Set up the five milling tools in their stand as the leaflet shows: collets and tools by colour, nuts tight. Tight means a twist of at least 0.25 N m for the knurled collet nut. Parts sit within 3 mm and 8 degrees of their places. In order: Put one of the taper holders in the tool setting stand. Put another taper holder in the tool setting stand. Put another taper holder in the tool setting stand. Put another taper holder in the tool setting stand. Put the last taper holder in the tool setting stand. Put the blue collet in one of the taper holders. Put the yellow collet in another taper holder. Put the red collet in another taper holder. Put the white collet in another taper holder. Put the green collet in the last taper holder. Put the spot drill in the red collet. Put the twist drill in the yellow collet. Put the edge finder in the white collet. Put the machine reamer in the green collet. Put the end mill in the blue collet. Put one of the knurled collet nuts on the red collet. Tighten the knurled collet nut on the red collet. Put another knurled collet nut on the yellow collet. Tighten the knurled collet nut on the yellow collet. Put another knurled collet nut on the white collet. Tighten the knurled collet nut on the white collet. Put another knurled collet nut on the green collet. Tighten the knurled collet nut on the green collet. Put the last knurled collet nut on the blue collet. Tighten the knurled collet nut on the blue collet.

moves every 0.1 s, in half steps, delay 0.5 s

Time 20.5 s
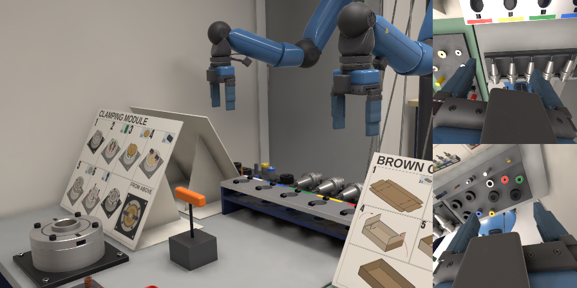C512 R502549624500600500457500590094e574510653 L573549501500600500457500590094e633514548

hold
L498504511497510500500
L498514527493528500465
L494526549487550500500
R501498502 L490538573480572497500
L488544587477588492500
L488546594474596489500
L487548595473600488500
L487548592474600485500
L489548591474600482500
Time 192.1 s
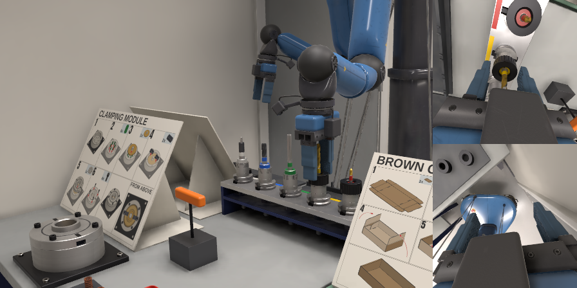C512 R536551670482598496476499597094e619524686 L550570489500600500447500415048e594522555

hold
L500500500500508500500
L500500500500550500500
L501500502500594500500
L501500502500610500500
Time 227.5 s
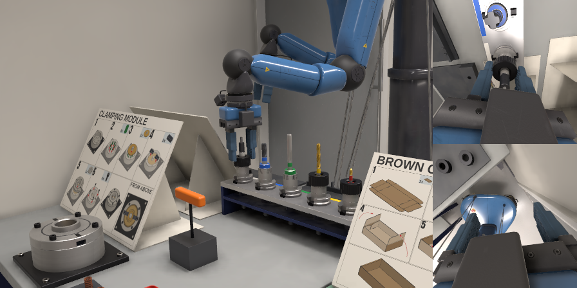C512 R536551670482598496476499597094e619524686 L512570535500600500400500493040e585522566

L500500500500608500500
L500500500500608500500
L498500501500608500500
L498500501500608500500
L498500501500608500500
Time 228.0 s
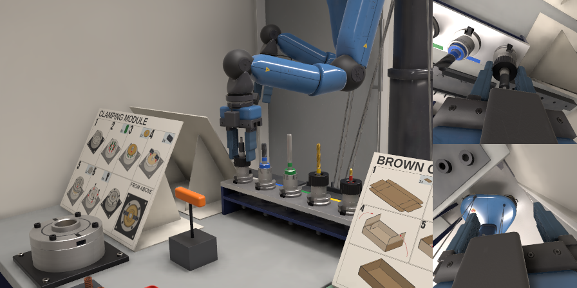C512 R536551670482598496476499597094e619524686 L512570535500600500436500577040e585522566

L498500501500608500500
L498500501500608500500
L498500501500610500500
L498500501500610500500
L500500503500608500500
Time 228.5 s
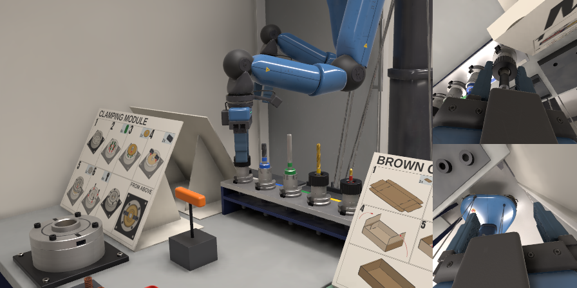C512 R536551670482598496476499597094e619524686 L512570535500600500534500594040e585522566

L500500503500608500500
L500500503500610500500
L500500503500612500500
L498500501500588500500
L499500498500542500500
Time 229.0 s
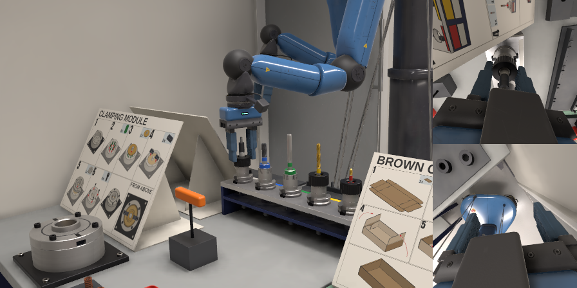C512 R536551670482598496476499597094e619524686 L512570535500600500598500519040e585522566

hold
L498500501500504500500
hold
L498500501500504500510
L500500500500504500508
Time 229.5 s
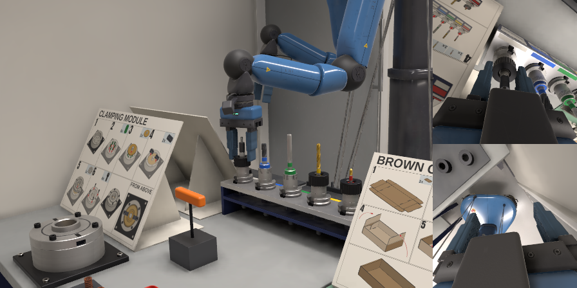C512 R536551671482598496476499597094e619524686 L512570535500600500582500443041e585522566

hold
hold
L500488500
L500470500
L511466514500492500503
L532476539503478500500
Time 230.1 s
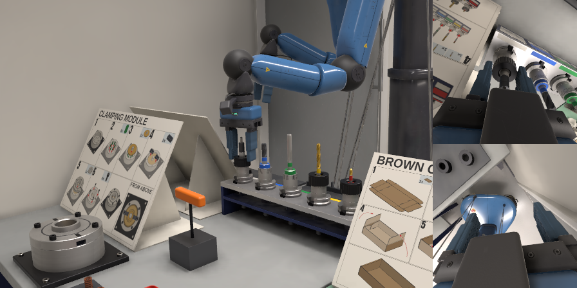C512 R536551670482598496476499597094e619524686 L512570535500600500582500442051e585522566

L550488567504462499500
L563496588506448498500
L559504601506440498500
L541516607506438498500
L513530610507440500500
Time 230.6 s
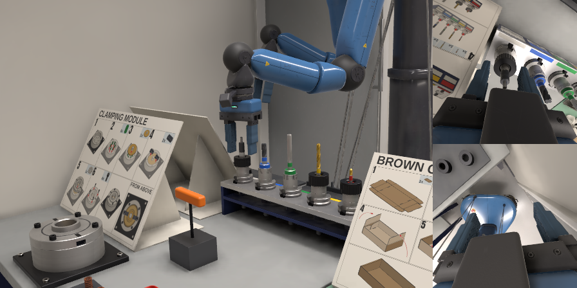C512 R536551670482598496476499597094e619524686 L514565537500600500584500446051e588523568

L483546610507442500500
L469552608507444500500
L467552610504442499500
L475550614500442497500
L482546616498444497500
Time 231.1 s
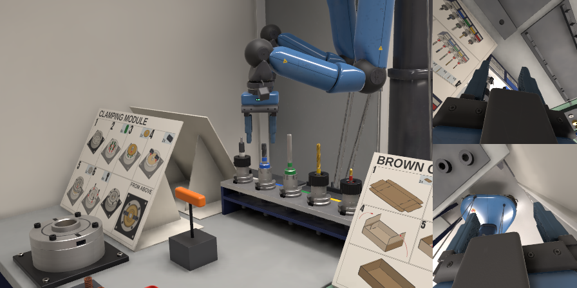C512 R536551671482598496476499597094e619524686 L527566564499600505600501495052e605525575

L485542609496450495500
L484540602495462496500
L485532584496474498500
L490520557498484497500
L494512532499490498500
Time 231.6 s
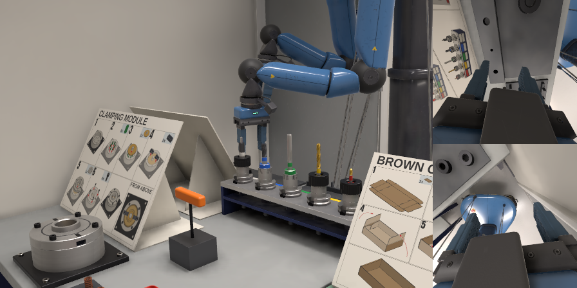C512 R536551670482598496476499597094e619524686 L521580594498600505588500548052e600525577

L497504512
L500500503
hold
hold
L500514500
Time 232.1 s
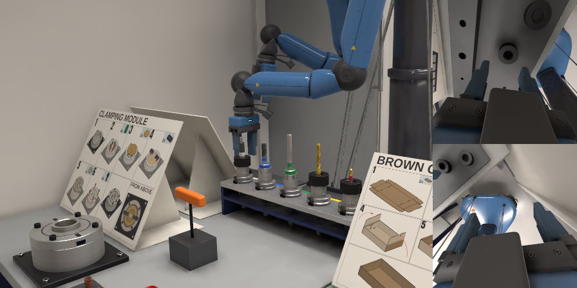C512 R536551671482598496476499597094e619524686 L517589616500600500571500571052e590523584

L500530500
L500542500
L500546500
L500540500
L500528500500500500460
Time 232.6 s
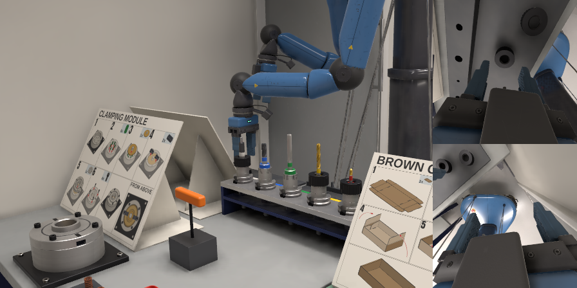C512 R536551670482598496476499597094e619524686 L517589617500600500570500571052e590523584

L500514500500500500460
L500504500500500500460
hold
hold
L502498499500500500460
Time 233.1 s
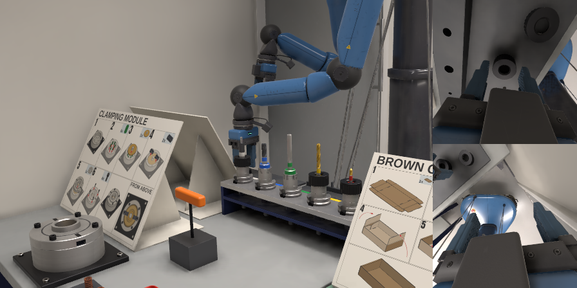C512 R536551670482598496476499597094e619524686 L517600617500600500570500571052e588523585

L500496500
L500480500
L500464493500492500500
L503456468500468500500
L507454440500440500500
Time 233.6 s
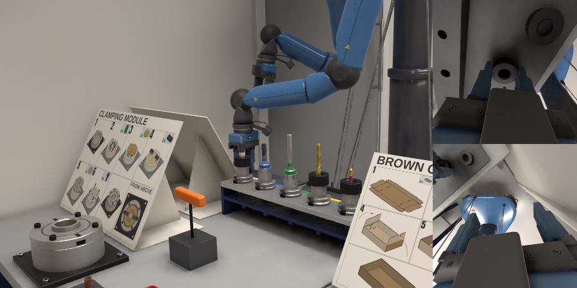C512 R536551670482598496476499597094e619524686 L517602617500600500570500571040e588523585

L512450416498416501500
L517446402497400500500
L520444400498394501500
L519446403498394504500
L518450404496394505500
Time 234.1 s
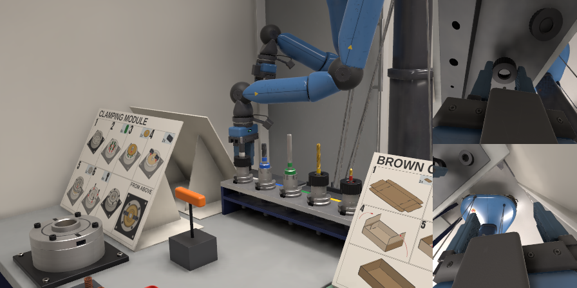C512 R536551671482598496476499597094e619524686 L518594612500600500556500583040e592524581

L515454406498394507500
L510456407499392508500
L509458406500392510500
L510458407501394512500
L513458405501394512500
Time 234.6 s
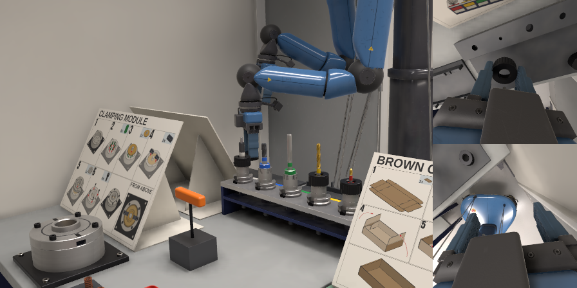C512 R536551670482598496476499597094e619524686 L522579586498600499464500593040e604525576

L516454405502394509500
L519452406504392509500
L521450404506392511500
L521448404504394512500
L518446404502394513500
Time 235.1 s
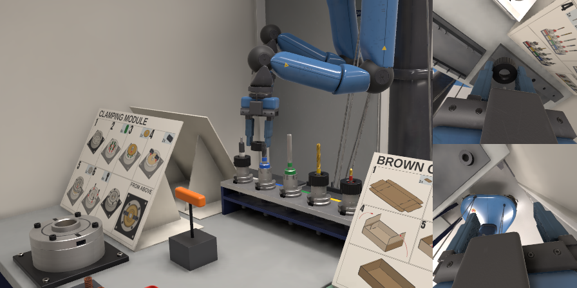C512 R536551670482598496476499597094e619524686 L526567560492600495402493517040e608525576

L517446402502394516500
L515452404503394518500
L515462406506396518500
L515480416509404516500
L514496432513416510500
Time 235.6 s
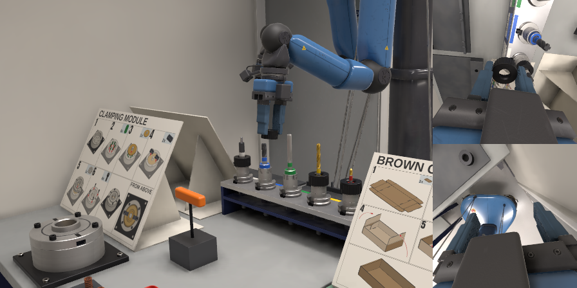C512 R536551670482598496476499597094e619524686 L531553533489599490437485424040e603525573

L512506453512438506500
L510510473508460504500
L503506488504480502500
L500500497
hold
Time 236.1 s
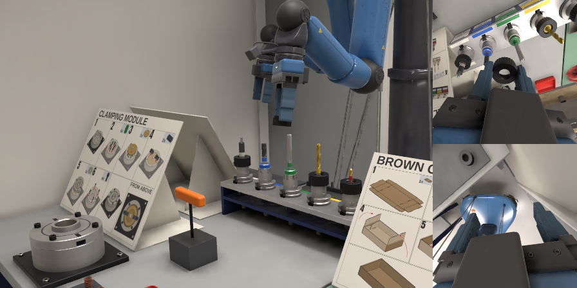C512 R536551670482598496476499597094e619524686 L536544509486598485529489405040e595524564

hold
L500514500505500496500
L500532500508500491500
L500546500513500488500
L501556502515500486500
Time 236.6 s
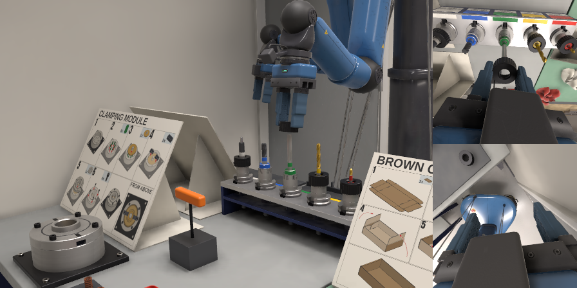C512 R536551670482598496476499597094e619524686 L537545504488598487553496415040e594523562

L501564502512500489500
L501564502507500492500
L501554502
L501540502
L501528502
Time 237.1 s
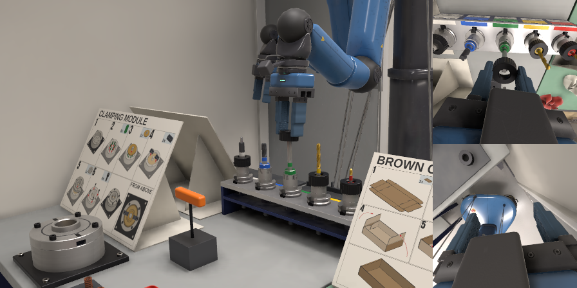C512 R536551670482598496476499597094e619524686 L538555504497600497553499415040e592523560

L500520500500508500500
L500510500500550500500
L500502500500594500500
L500502500500612500500
L500502500500614500500
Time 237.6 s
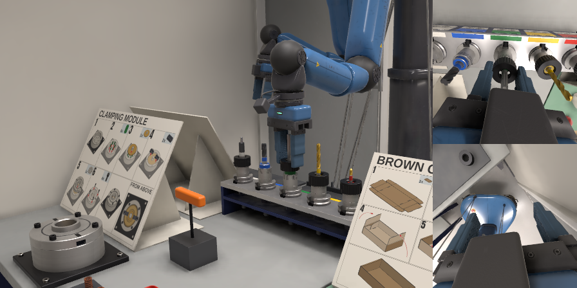C512 R536551670482598496476499597094e619524686 L538568504500600500553500415040e593523561

L498502501500616500500
L498502501500616500500
L498502501500616500500
L498502501500616500500
L500500503500616500500
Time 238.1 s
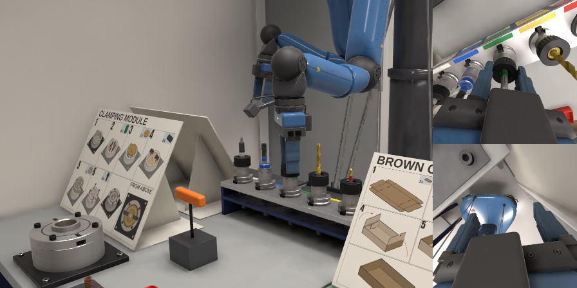C512 R536551670482598496476499597094e619524686 L538570504500600500485500401040e593523561

L500500503500616500500
L500500503500616500500
L501500502500616500500
L501500502500616500500
L500500503500616500500
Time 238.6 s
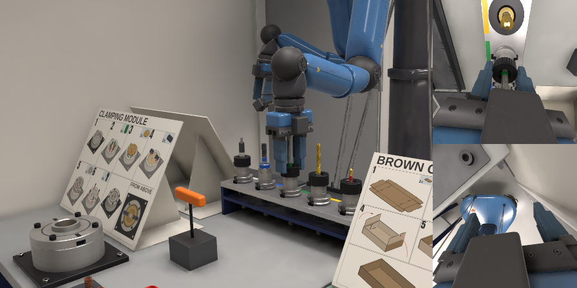C512 R536551670482598496476499597094e619524686 L538570504500600500405500469040e593523561

L500500503500616500500
L501500502500616500500
L501500502500614500500
L501500502500614500500
L501500502500616500500
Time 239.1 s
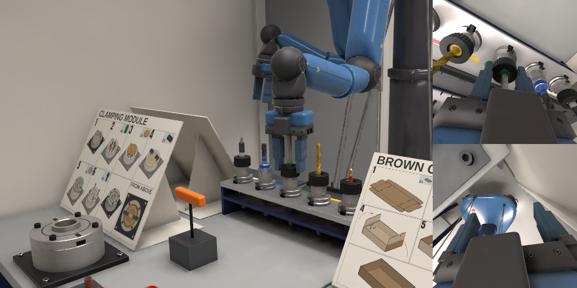C512 R536551670482598496476499597094e619524686 L538570504500600500439500579040e593523561

L501500502500616500500
L501498502500614500500
L500498500500614500500
L500498500500616500500
L500498500500616500500
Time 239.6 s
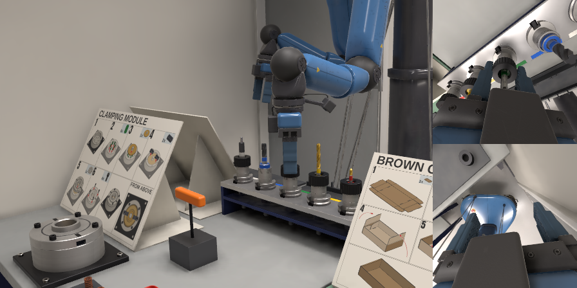C512 R536551670482598496476499597094e619524686 L538570504500600500533500594040e593523561

L500498500500616500500
L500498500500606500510
L500498500500566500509
hold
hold
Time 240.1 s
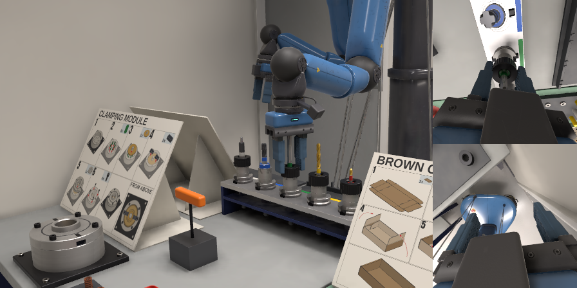C512 R536551670482598496476499597094e619524686 L538570504500600500599500512040e593523561

L500500500500492500500
L500500500500452500500
L500500500500408500500
L500500500500388500500
L501500502500384500500
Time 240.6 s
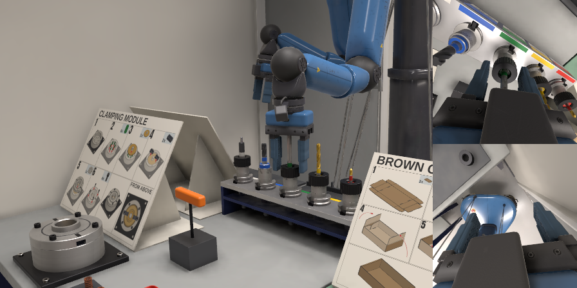C512 R536551670482598496476499597094e619524686 L538570504500600500587500451049e593523561

L501498502500384500500
L500498500500386500500
L500500500500386500500
L500500500500384500500
L500500500500384500500
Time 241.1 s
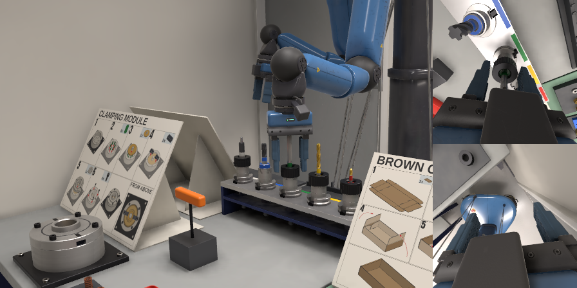C512 R536551670482598496476499597094e619524686 L538570504500600500598500519049e593523561

L500498500500386500500
L500498500500386500500
L500498500500386500500
L500500500500384500500
L500500500501384502500
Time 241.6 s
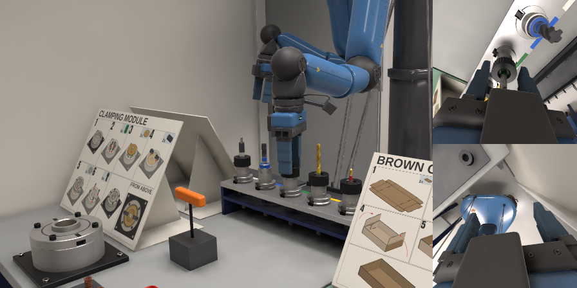C512 R536551670482598496476499597094e619524686 L538570504500600500526500596049e593523561

L500500500501384502500
L501500502500386500500
L500498500500386500500
L500498500500386500500
L500498500500386500500
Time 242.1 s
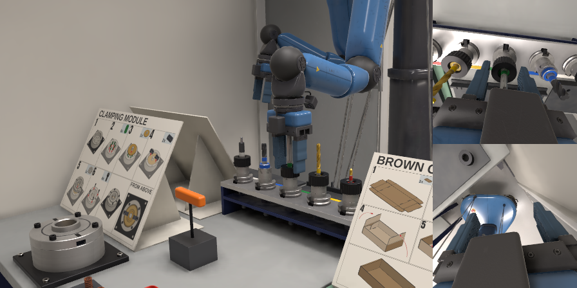C512 R536551670482598496476499597094e619524686 L538570504500600500425500566049e593523561

L500500500500384500500
L500500500500384500500
L500500500500394500460
L500498500500434500460
L500498500500478500460
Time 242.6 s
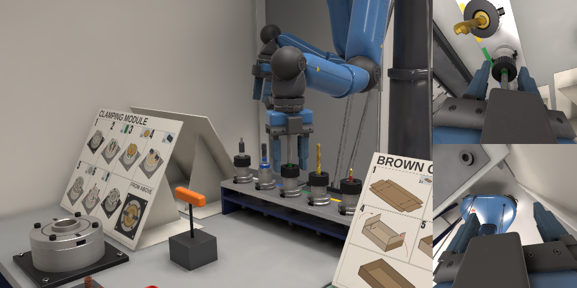C512 R536551670482598496476499597094e619524686 L538570504500600500412500453049e593523561

L500500500500498500460
L501500502500500500490
L501500502498500501490
L500500500500500500490
L500500500
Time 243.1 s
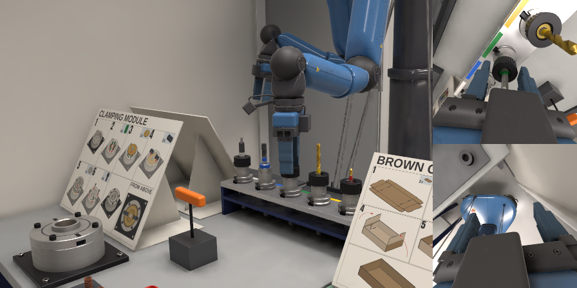C512 R536551670482598496476499597094e619524686 L538570504500600500466500406041e593523560

hold
hold
hold
L501500502498550501500
L501500502500598500500
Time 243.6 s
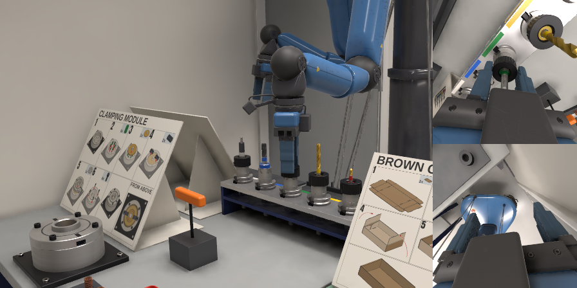C512 R536551670482598496476499597094e619524686 L538570504500600500467501406041e593523560

L500500500500614500500
L500500500500616500500
L500500500500614500500
L500500500501614502500
L500500500501616502500
L500500500500616500500
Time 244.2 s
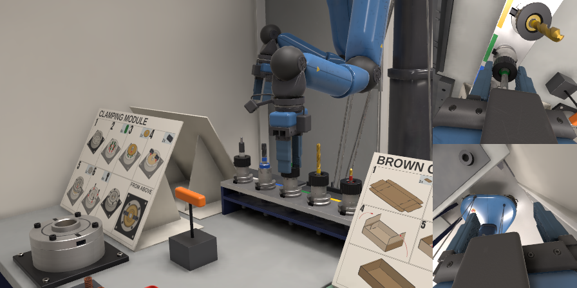C512 R536551670482598496476499597094e619524686 L538570504500600500427500432041e593523561

L500500500500614500500
L500500500500614500500
L500500500500616500500
L498500501500616500500
L498500501500614500500
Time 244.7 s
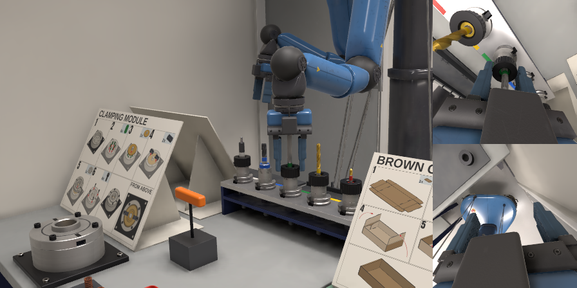C512 R536551670482598496476499597094e619524686 L538570504500600500406500535041e593523561

L498500501500616500500
L498500501500616500500
L498500501500616500500
L498500501500614500500
L498500501500614500500
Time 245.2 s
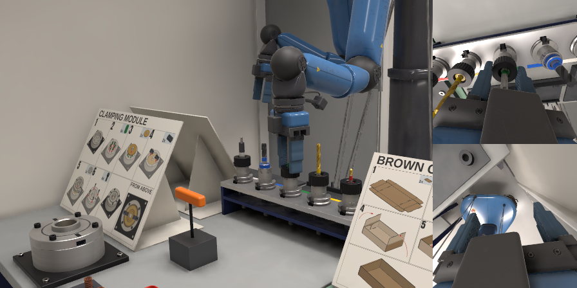C512 R536551670482598496476499597094e619524686 L538570504501600500490500599041e593523561

L498500501502614499500
L500500503502616499500
L500500503500616500500
L500500503500608500510
L500500503502566499508
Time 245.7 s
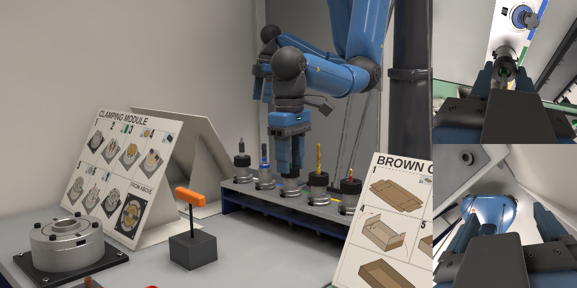C512 R536551670482598496476499597094e619524686 L538570504500600499584500554041e593523561

L501500502502522499500
hold
L500500500500492500500
L500500500500450500500
L500500500500406500500
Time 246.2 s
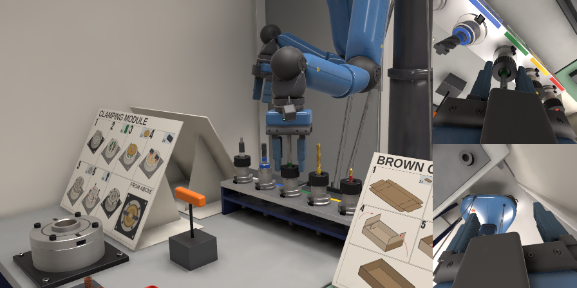C512 R536551670482598496476499597094e619524686 L538570504500600499589500455041e593523561

L500498500500388500500
L500498500500386500500
L500500500500384500500
L500500500500384500500
L500498500500386500500
